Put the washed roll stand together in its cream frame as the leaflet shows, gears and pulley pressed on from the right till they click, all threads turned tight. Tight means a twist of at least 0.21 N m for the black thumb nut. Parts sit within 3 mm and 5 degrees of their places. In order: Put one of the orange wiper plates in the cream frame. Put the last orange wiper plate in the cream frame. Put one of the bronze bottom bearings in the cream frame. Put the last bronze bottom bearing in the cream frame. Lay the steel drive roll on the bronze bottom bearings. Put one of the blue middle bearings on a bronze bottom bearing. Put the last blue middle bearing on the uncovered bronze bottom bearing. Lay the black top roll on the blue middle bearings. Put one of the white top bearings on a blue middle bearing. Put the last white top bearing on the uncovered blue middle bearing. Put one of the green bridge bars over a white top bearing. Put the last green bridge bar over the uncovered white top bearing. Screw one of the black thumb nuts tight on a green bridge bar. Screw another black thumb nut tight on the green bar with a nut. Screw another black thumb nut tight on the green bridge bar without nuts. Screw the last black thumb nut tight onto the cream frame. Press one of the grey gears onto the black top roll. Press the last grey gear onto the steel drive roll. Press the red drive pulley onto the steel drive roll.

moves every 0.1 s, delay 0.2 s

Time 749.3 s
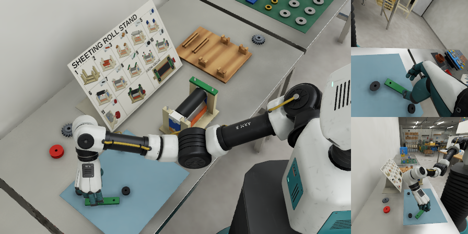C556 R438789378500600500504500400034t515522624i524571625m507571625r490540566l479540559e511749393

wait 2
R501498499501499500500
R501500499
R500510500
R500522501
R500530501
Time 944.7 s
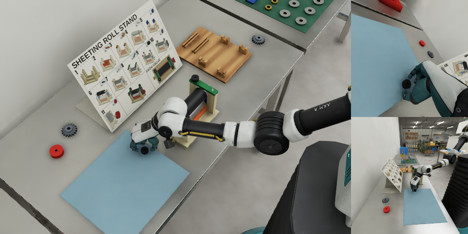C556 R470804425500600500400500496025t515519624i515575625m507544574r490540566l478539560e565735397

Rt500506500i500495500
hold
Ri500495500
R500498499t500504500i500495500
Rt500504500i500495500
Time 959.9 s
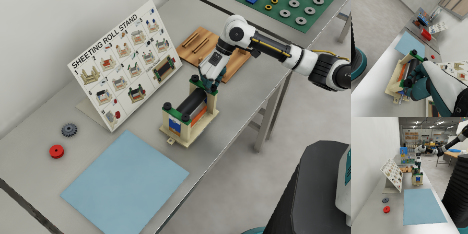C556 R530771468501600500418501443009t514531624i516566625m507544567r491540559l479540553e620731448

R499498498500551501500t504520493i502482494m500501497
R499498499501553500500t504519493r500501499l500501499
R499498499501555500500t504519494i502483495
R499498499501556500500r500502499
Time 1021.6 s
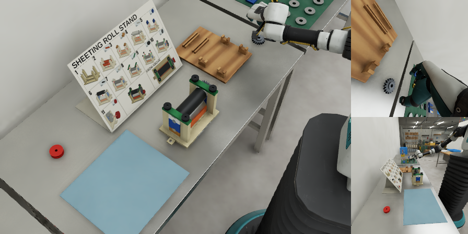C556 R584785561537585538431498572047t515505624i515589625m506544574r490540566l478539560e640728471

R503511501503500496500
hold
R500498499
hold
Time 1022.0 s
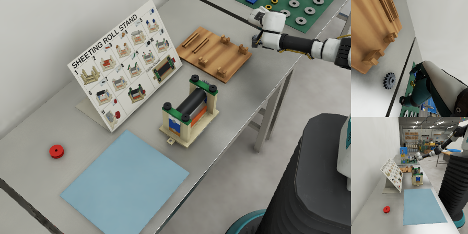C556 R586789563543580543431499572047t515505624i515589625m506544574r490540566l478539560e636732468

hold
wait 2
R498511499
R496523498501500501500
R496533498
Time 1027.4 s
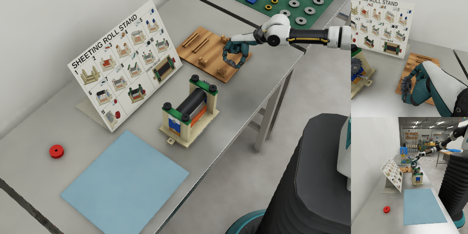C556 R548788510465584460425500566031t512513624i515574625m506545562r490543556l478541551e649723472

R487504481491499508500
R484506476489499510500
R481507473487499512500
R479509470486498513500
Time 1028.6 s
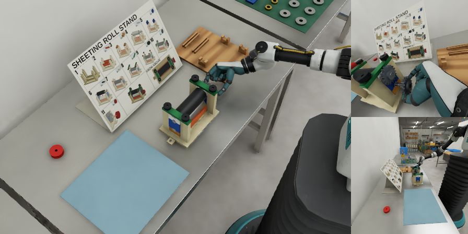C556 R532794486445552435423498564031t511513624i515574625m506545562r490543556l478541551e638737462

hold
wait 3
R500499500t504521497
hold
R500498499
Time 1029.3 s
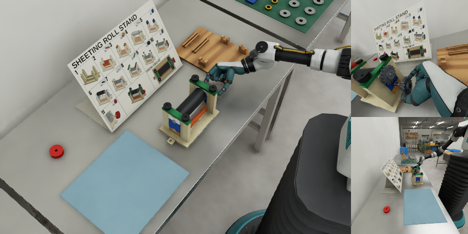C556 R532795487445552435423498564031t511513624i515574625m506545562r490543556l478541551e638737462

hold
hold
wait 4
R499498499499500499500
R499498500498500497500
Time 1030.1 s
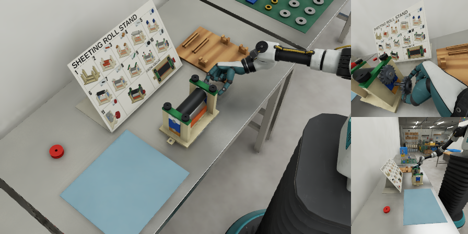C556 R532795487445552435423498564031t512513624i515574625m506545562r490543556l478541551e638737462

R498497500497500496500
R497497500496499495500
R497497498497499496500
R497498496
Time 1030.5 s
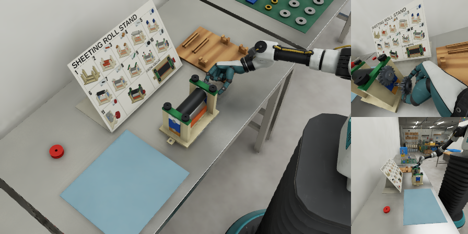C556 R531794487448552433423504563031t512513624i515574625m506545562r490543556l478541551e636737462

R497498494
R496498494
R496498495
R496498495
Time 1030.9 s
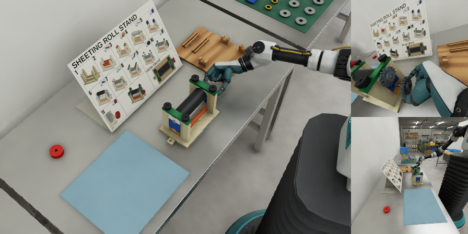C556 R530794486449553432422506563031t512513624i515574625m506545562r490543556l478541551e636738461

R496498495
R496497494
R497497494
R497498494
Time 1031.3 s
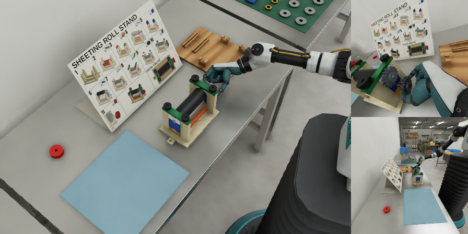C556 R529794484449553432422506563031t512513624i515574625m506545562r490543556l478541551e635739460

R497499495
R497497496
R499497497
R500498498
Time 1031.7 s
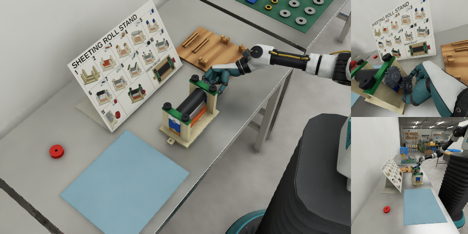C556 R528794482449553432422506563031t512513624i515574625m506545562r490543556l478541551e635740459

R500499498
R499500498
R498499499
R498498499
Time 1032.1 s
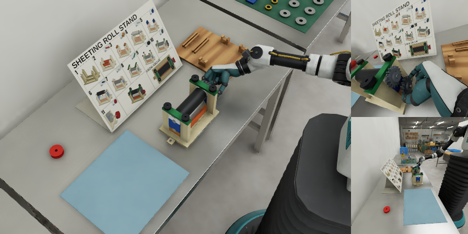C556 R528794482449553432422506563031t512513624i515574625m506545562r490543556l478541551e635740459

R498497498
R497498496
R497498495
R497498495
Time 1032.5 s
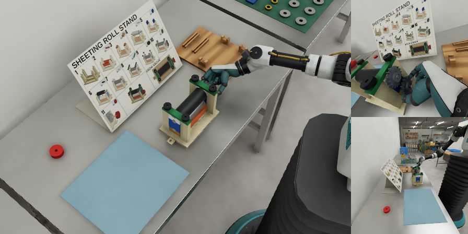C556 R527794481449553432422506563031t512513624i515573625m506545562r490543556l478541551e634740458

R498498496
R498498496
R498498496
R497498496
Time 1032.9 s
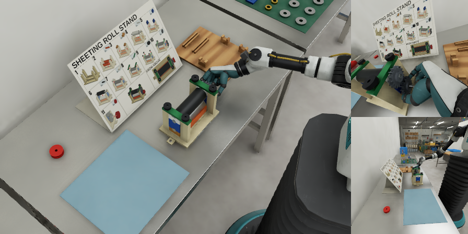C556 R526794480449553432422506563031t512513624i515573625m506545562r490543556l478541551e634741457

R497498496
R497498496
R497498495
R496498495
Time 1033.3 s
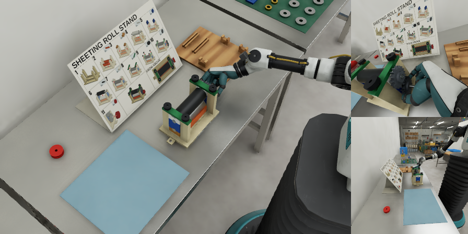C556 R525794479449553432423506563031t512513624i515573625m506545562r490543556l478541551e634742456

R496498494
R495498493
hold
hold
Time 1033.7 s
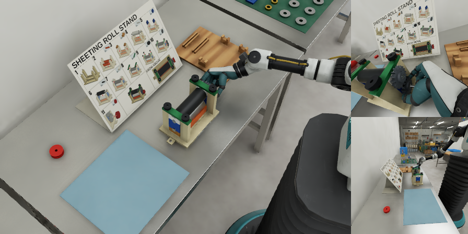C556 R525794479449553432423506563031t511513624i514573625m506545562r490543556l478541551e634742456

R499498499
hold
hold
hold
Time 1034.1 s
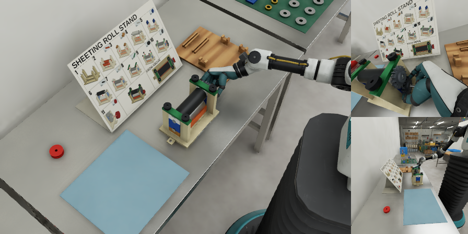C556 R525794479449553432422506563031t511513624i514573625m506545562r490543556l478541551e634742456

hold
hold
R500499499
R501499501
R502498502
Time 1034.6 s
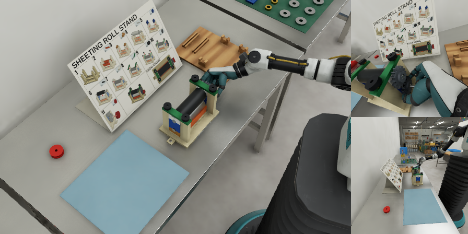C556 R525794479449553432422506563031t511513624i515573625m506545562r490543556l478541551e634742456

R503498503
R503498503
hold
hold
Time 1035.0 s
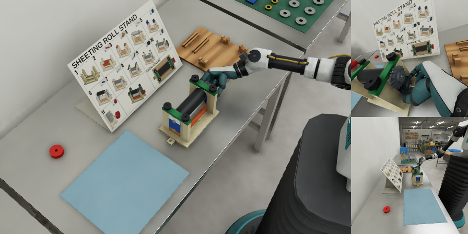C556 R525794479449552432422506563031t512513624i515573625m506545562r490543556l478541551e634741457

R500498500
R499498498t502516498i502486497
R499498498t501505500i501495500
Rt500499500i500501500
Rt500497500i500503500
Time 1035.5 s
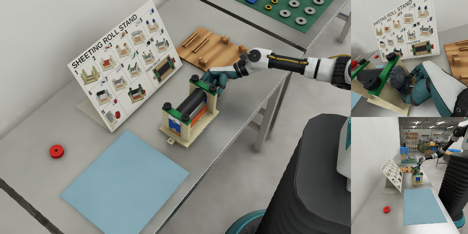C556 R525794479449553432422506563032t512512624i515574626m506545562r490543556l478541551e634741457

Rt500496500i500505500
Rt502490500i500514500m500499505r500500503l500499501
Rt502492500m500499506r500499504l501498505
Rt502499500i500507500m500501507r500498507l500499504
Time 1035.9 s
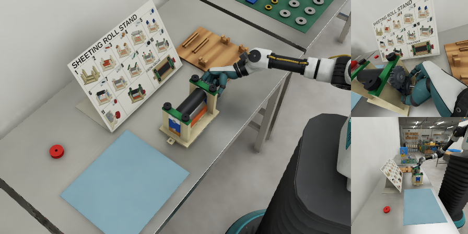C556 R525794479449553432422506563041t513506624i515581626m506544564r490543556l478541551e634742457

R501498500m500500506r500499504l500499503
R507492508m500500505r499501503l500500502
R514483516r500500502
R517469521m500500502r500500502l501500502
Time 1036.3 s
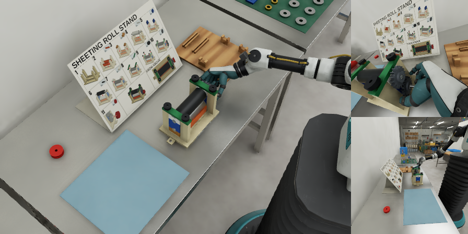C556 R526793480449553432422506563046t515505624i515588626m506544572r490541563l478539556e635741458

R515457519
R510449512r500500502l500500502
R504447503r500499501l500500502
R500454498r500499501
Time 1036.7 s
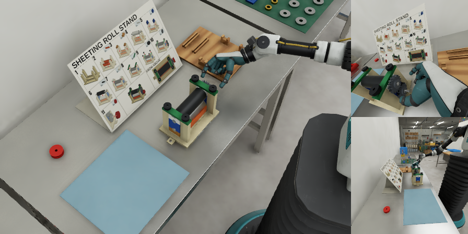C556 R532778488449553432423506563046t515505624i515588626m506544574r490541565l479539558e644729469

R498465498
R499481498
hold
hold
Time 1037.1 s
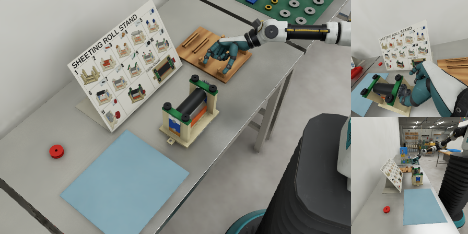C556 R532764488449553432422506563046t515505624i515588626m506544574r490540566l479539560e648717476

hold
hold
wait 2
R498498498
hold
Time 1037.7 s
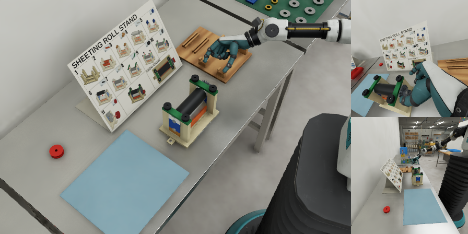C556 R532764488449553432422506563046t515505624i515588626m506544574r490540566l479539560e649717476

hold
R499499499
hold
hold
B502501502
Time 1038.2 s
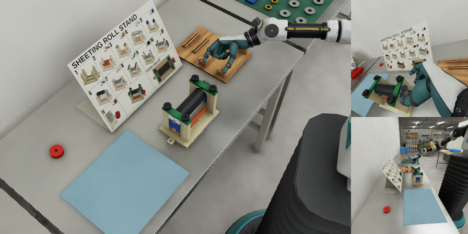C556 R532764488449553432422506563046t515505624i515588626m506544574r490540566l479539560e648718476

B508506510
B516513521
B524521532
B531527542
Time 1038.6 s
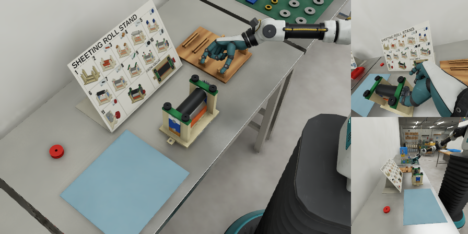C556 R526764485451552430420506560046t515505624i515588626m506544574r490540566l479539560e641718476

B537533550
B541537557
B544540561
B546541564
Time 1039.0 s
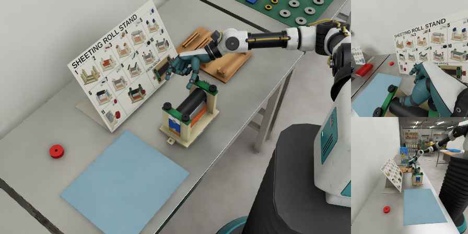C556 R489764461462552424413506548046t515505624i515588626m506544574r490540566l479539560e606718469

B546542565
B544541562
B542538558
B539534553
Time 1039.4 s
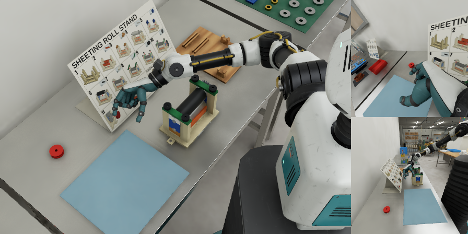C556 R449765424477553418405507531046t515505624i515588626m506544574r490540566l479539560e563718455

B532528545
B526523536
B518516525
B511509514
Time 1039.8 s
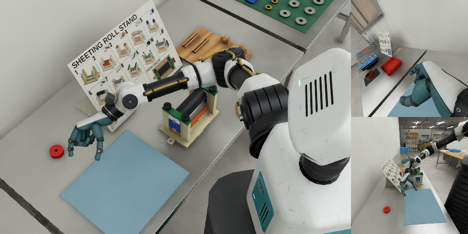C556 R425764392489553416402507517046t515505624i515588626m506544574r490540566l479539560e533717439

hold
hold
hold
hold
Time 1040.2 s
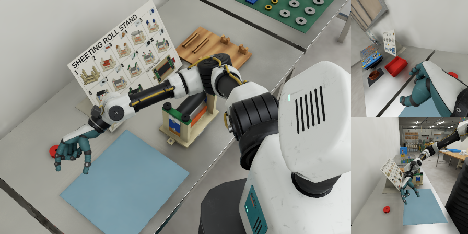C556 R422764386491553415401506514046t515505624i515588626m506544574r490540566l479539560e528717436

hold
hold
hold
hold
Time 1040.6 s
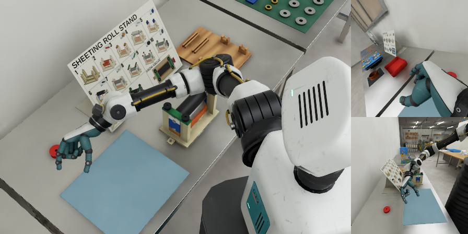C556 R422764386491553415401506515046t515505624i515588626m506544574r490540566l479539560e528718435

hold
R498500502505499501500t500503500i500497500
R494501506510497501500
R491503509515496502500t501500500i500502500
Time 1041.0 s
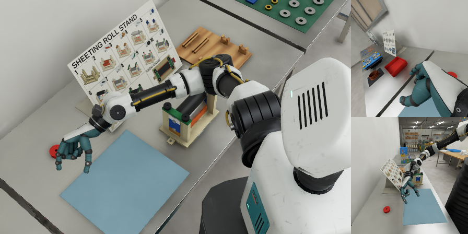C556 R421765387491554416401506514045t515506624i515588626m506544574r490540566l479539560e528718435

R489504511518495502500t500505500i500496500m500500499l500500499
R489505512520495502500t500501500i500499500m500499500l501500500
R489504513520495503500t500506500i500494500m500500499r500500499l500500499
R490505513520495503500t500499500i500501500m500500501r500500501l500500501
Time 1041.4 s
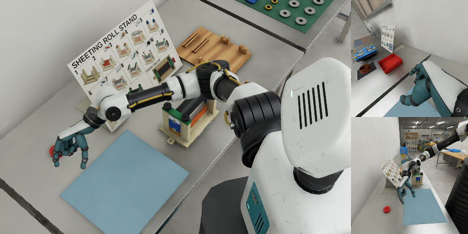C556 R417767392494572431400500508039t515510624i515584626m506544574r490540566l479539559e525722432

R490505513520495503500
R489505512520495503500t500497500r500500501
R489506512521494502500
R489506512521494502500
